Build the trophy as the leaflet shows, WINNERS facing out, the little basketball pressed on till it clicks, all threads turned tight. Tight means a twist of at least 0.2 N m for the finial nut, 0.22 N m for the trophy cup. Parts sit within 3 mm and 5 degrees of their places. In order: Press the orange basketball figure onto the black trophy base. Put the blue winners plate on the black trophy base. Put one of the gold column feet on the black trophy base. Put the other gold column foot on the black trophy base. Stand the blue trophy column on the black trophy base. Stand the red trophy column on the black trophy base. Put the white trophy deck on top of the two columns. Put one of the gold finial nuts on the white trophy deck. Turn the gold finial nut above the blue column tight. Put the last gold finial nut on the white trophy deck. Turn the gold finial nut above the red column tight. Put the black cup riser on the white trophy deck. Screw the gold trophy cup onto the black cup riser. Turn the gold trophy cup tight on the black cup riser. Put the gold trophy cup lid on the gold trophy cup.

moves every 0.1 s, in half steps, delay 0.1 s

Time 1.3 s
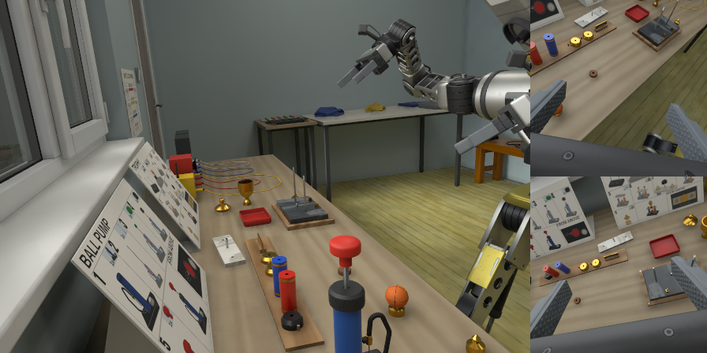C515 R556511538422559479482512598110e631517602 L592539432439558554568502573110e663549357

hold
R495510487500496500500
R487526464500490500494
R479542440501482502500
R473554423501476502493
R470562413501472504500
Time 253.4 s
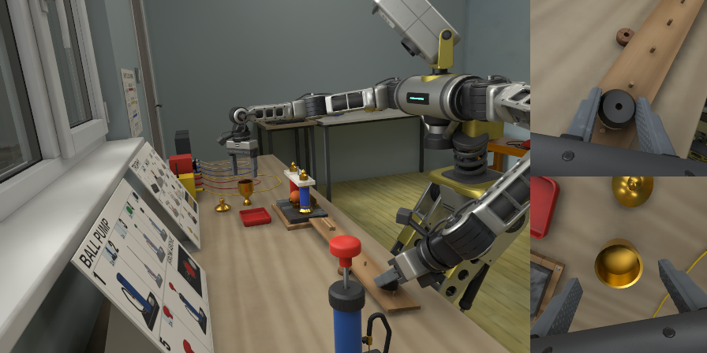C515 R473588597500600500421500562085e542533618 L553607433456566561583505555038e634530420

L502456499
L500470500500500500500
L500482500
L500490500
hold
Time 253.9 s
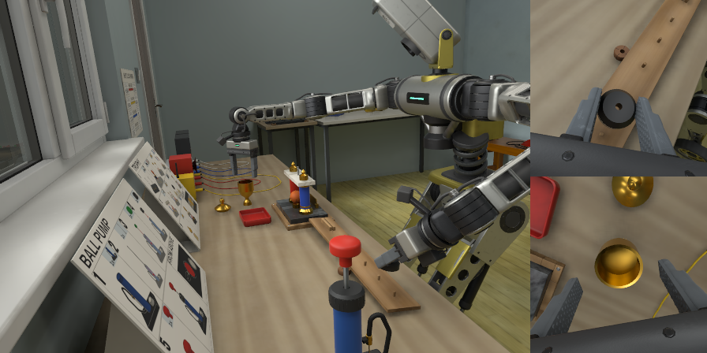C515 R473588597500600500421500562085e542533618 L553597433456566560583505555038e639528420

hold
hold
L491490524500498500500
L484480552
L478470576499496498500
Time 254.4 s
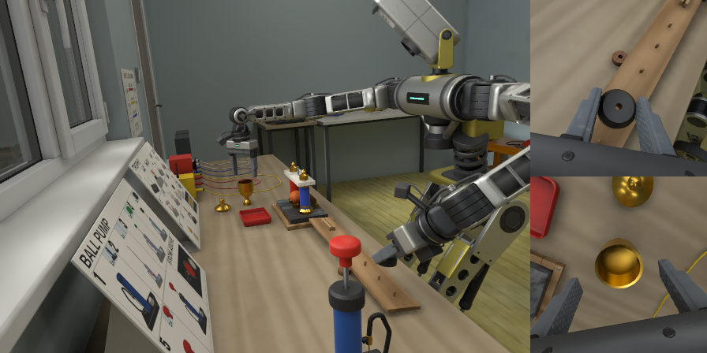C515 R473588596500600500421500562085e542533618 L552594437455566560583505556038e640528420

L474464590499494498500
L472460597499494498500
L472462597501494497500
L470460597501494497500
L470458597
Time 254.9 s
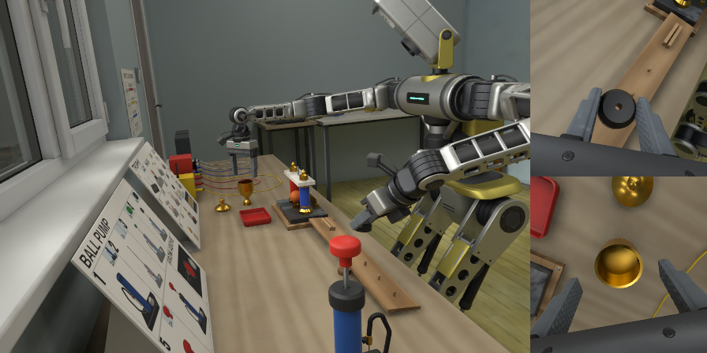C515 R473588597500600500421500562085e542533618 L546586459454567558580504560038e640527420

L472456597499496498500e456480501
L472458595499494498500e448474503
L472456595501492497500e437468507
L473456592501494497500e432466511
L473454594501494497500e429462514
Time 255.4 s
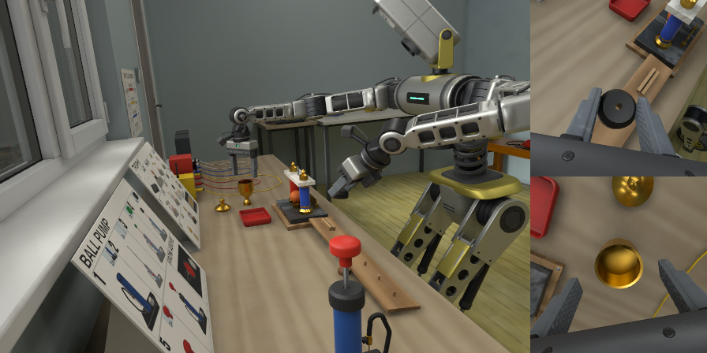C515 R473588597500600500421500562085e542534618 L538575485452569555577503563038e626522421

L472456597501494497500e417460525
L470466597501494497500e413456535
L471474599501494497500
L472486601499492498500
L470494602500492500500
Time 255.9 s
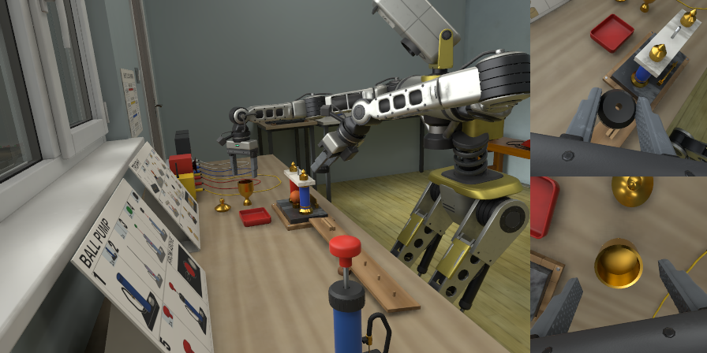C515 R473588597500600500421500562085e542534618 L530564514451570552574501567038e604511429

L469506604502494499500
L470514602501494497500e412498575
L470516595501494497500e421502578
L473514586501494497500e435508574
L480512564e454514556
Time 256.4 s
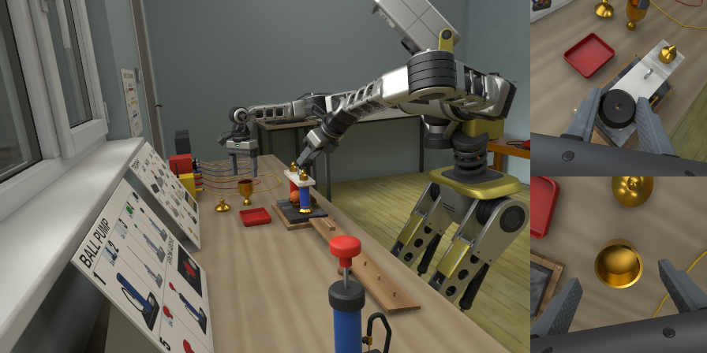C515 R473588597500600500421500562085e542533618 L522566541450571550570500571038e580507448

L489506540500496500500e474508535
L494504519
hold
L498500501
hold
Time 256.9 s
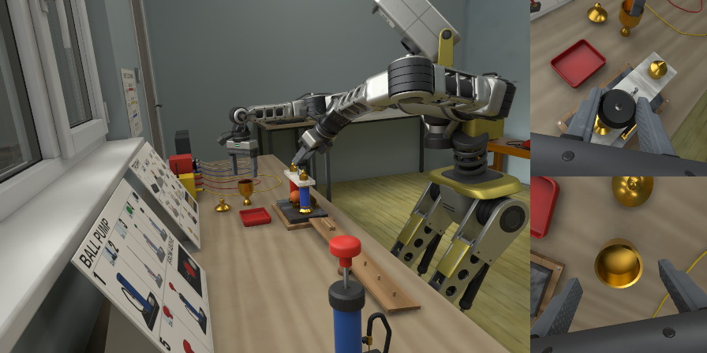C515 R473588597500600500421500562085e542533618 L520568549449571549569500573038e573509458

hold
L496504518
L492506539
L489508548
L490508544502500499500
L493510528e488504525
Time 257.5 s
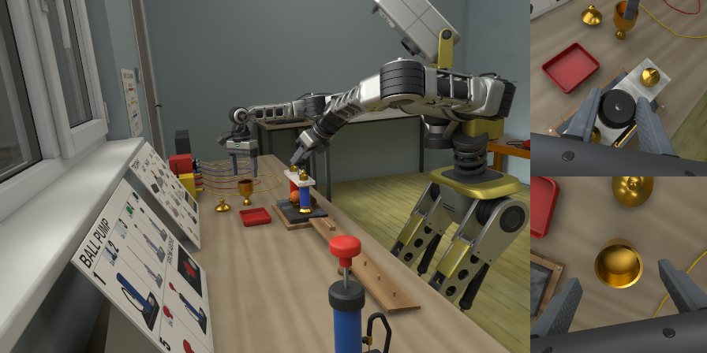C515 R473588597500600500421500562085e542533618 L519569556449571549569500572038e570510464

L498516511
L501518502
L500520500
L500518500
L500516500
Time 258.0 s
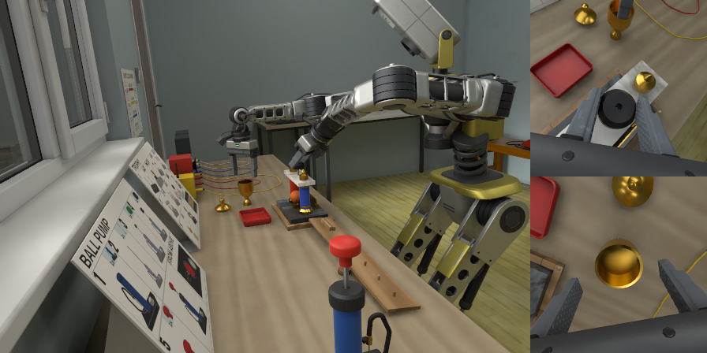C515 R473588596500600500421500562085e542533618 L518572560449571549569499572038e567513467

L500510500
L500504500
hold
hold
L500506500
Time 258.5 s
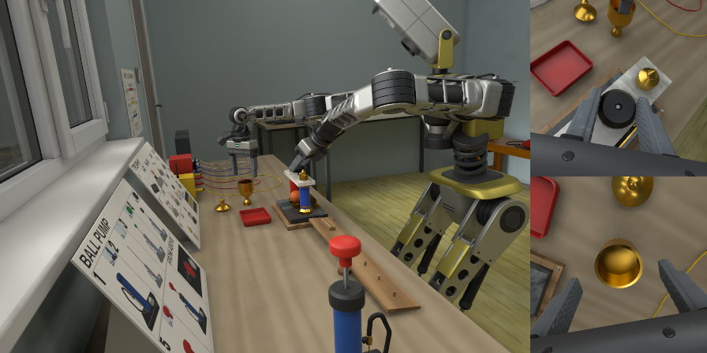C515 R473588597500600500421500562085e542533618 L518575560449571549569499572038e567515467

L500514500
L500518500
L500516500500500500512
hold
L500502500
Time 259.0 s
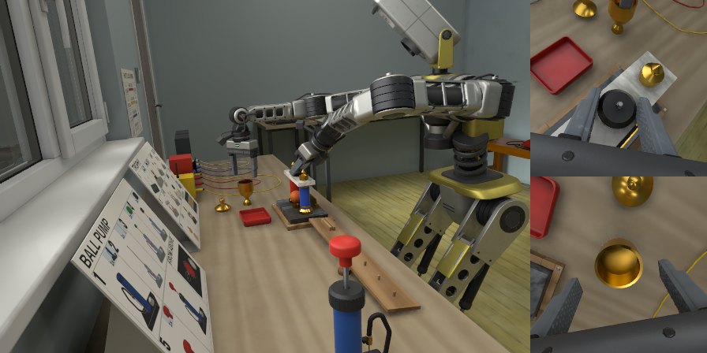C515 R473588597500600500421500562085e542533618 L518579560449571549569499572050e567517467

hold
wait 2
R500524500500500500493 L513482489
R500548500500500500490 L525460474e518464473
R502556499 L533446461497502499500
R499550498 L539444448495502498506
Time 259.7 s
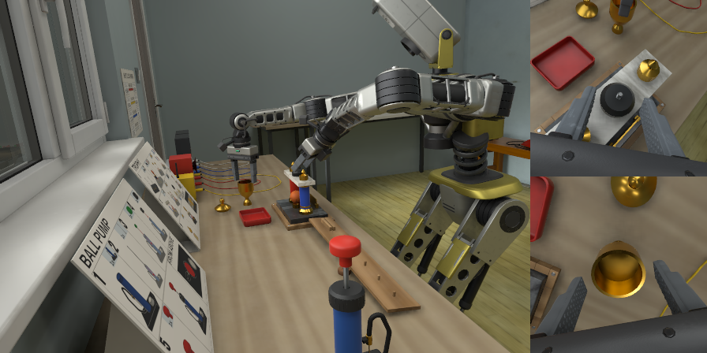C515 R473595597500600500421500562075e542536618 L521573556449571549569499572050e568514464

R500544500 L540446431488504496500
R500534500500500500460 L540456414482508491505
R500518500500500500460 L541474405480510490500
R500508500500500500490 L541490399479510488505e566476439
R500496500502500499490 L540502397481508488500e568488440
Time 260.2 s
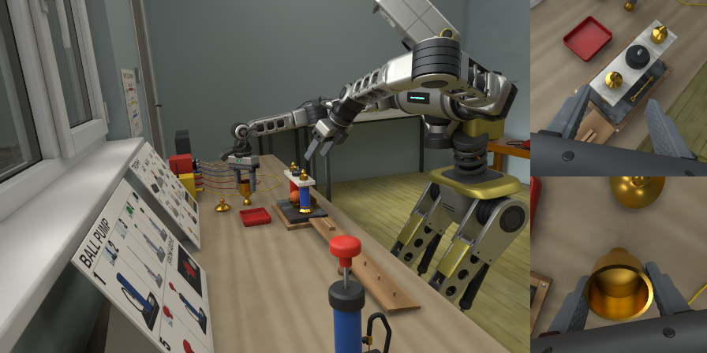C515 R473602597500600500421500562058e542540615 L531562537455578543573504569061e582502449

R500478500500500500490 L542504396481508488505e569500442
R500454500 L543504394479510488500e569508444
R500442500 L544504396480510490505e571512450
R500454500 L544510396481510488500e571516454
R500468500 L543516394481510488505
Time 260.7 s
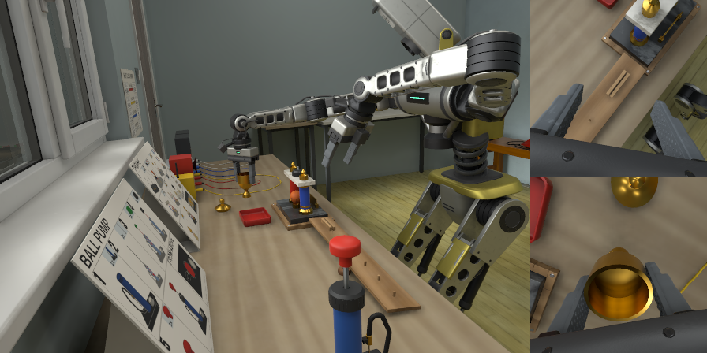C515 R473593597500600500421500562058e542536618 L543563507467589530579509560076e601502433

R499480498 L542528396479510488500
R500490500 L542540401478510486505
R500496500 L539552406480510486500
L537564411480510486504
L535572418482510485500
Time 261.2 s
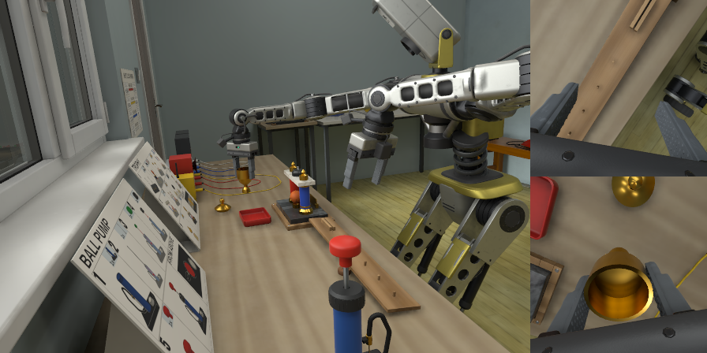C515 R473590597500600500421500562058e542534618 L554573481479596516585510551090e617510424

L532572421483510487504
L531570426483510489500
L529564433483508489500
L523546450488506491500
L514528468494504494500
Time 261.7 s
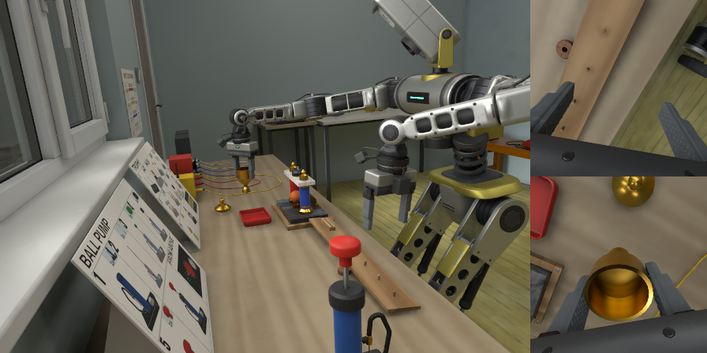C515 R473590597500600500421500562058e542534618 L561590462490599504590507543094e625518421

L507514483
L502506493497500499503
hold
hold
hold
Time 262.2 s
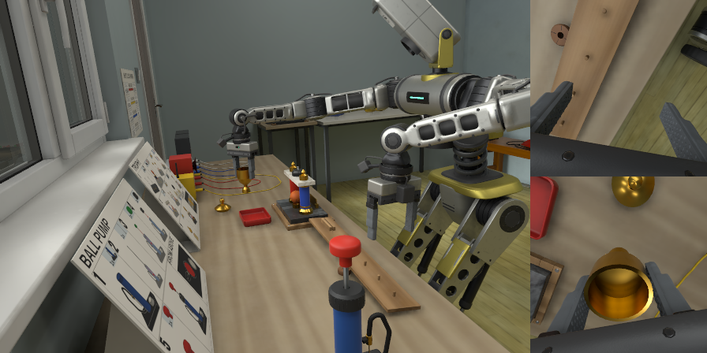C515 R473590597500600500421500562058e542534618 L563594458493600501591506541097e626520421

hold
R511480490500490500500
R523460481500480500500
R534444476500472500500
R538438470499468498500
R541434467499466498500
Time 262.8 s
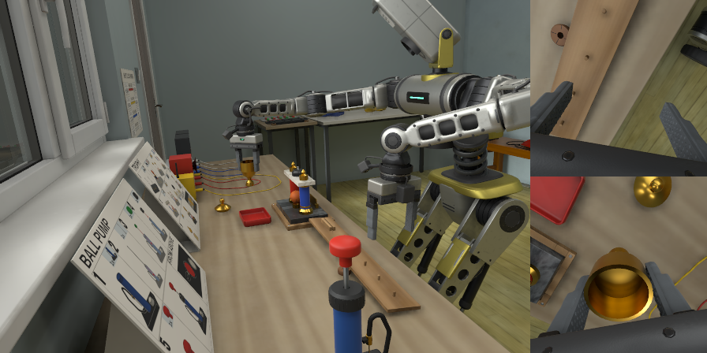C515 R478581592500600500412500548058e543532623 L563594458493600501591506541097e626520421

R543436466500466500500
R543438466500466500500
R544438463499466498500
R544440463499466498500
R546442463499466498500
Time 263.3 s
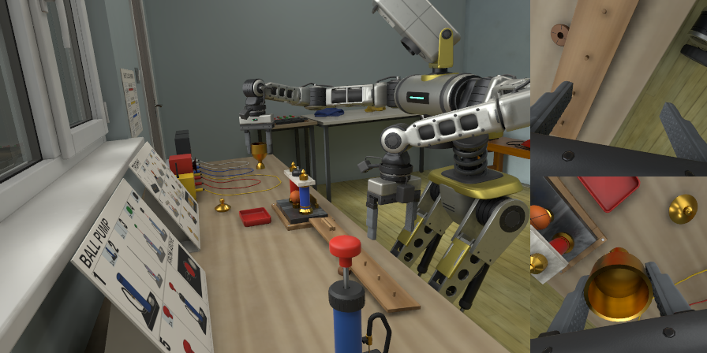C515 R490564583500600500402500518058e544526628 L563594458493600501591506541097e626520421

R548448462500464500500e503460501
R549456459500464500500e505448502
R553472458500466500500e504456501
R554490456499466498500e504472499 L500500500
R556508455499468498500
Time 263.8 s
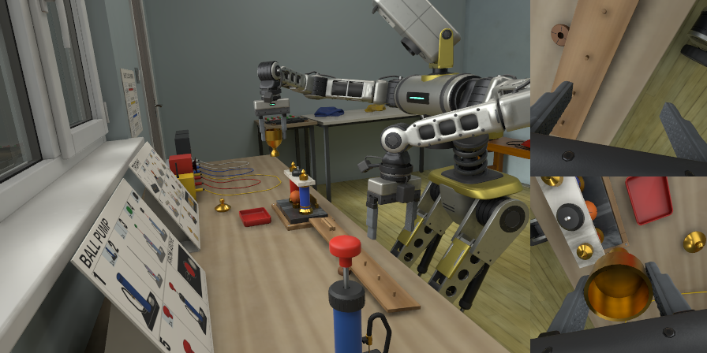C515 R502553573500600500401500488058e545516628 L563593458493600501591506541097e626520421

R554518456499470498500
R543516464500476500500
R527512476500484500500
R514506487500492500500
R507502495499496498500
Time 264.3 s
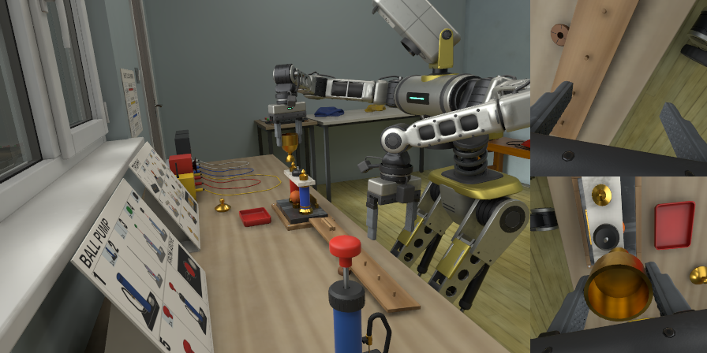C515 R514557562500600500407500464058e544516626 L563594458493600501591506541097e626520421

hold
R498500501
hold
hold
R514502491
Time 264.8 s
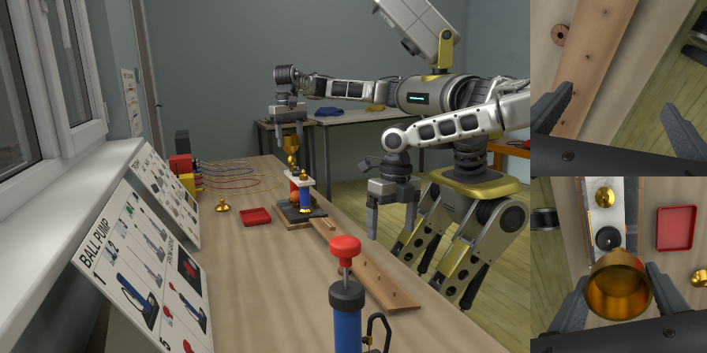C515 R515557562501600500407501463058e544516626 L563594458493600501591506541097e626520421

R524506483501500502500
R523508481
R517510488
R508512493
R503512497
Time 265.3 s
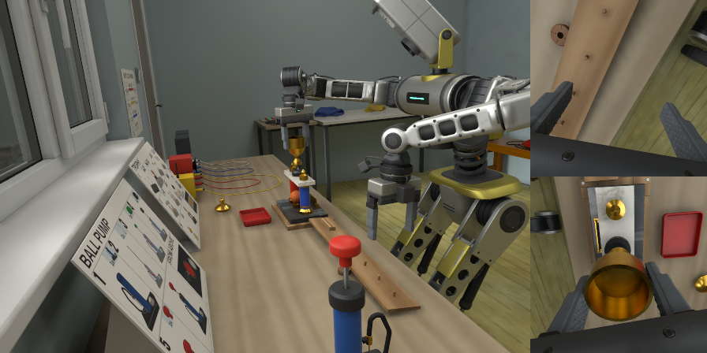C515 R519559559500600500407500463058e544517625 L563594458493600501591506541097e627520421

R500510500
R500510500498500501500
hold
hold
hold
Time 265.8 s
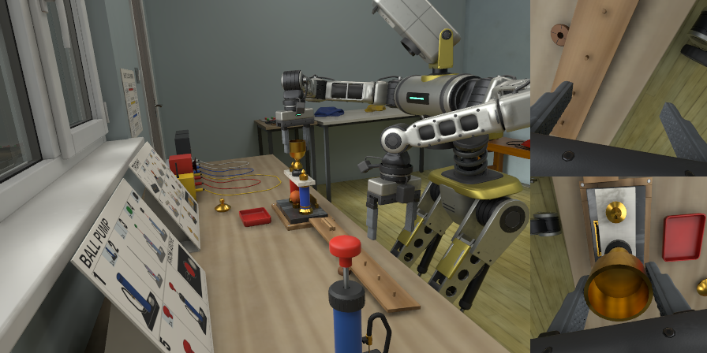C515 R519562558500600499407500463058e544518625 L563594458493600501591506541097e626520421

hold
R500500500500460500500
R500500500500418500500
R500500500500404500500
R500500500500404500500
R502502499500402500500
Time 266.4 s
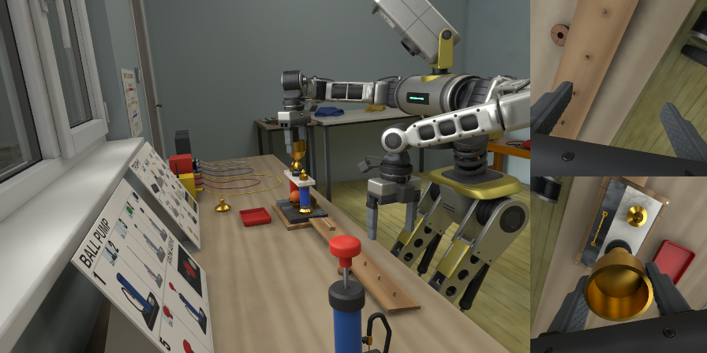C515 R519561558500600499434499425058e544519625 L563594458493600501591506541097e626520421

R502502499500402500500
R500502500501402502500
R500500500500402500500
R500500500500404500500
R501500502498398501500
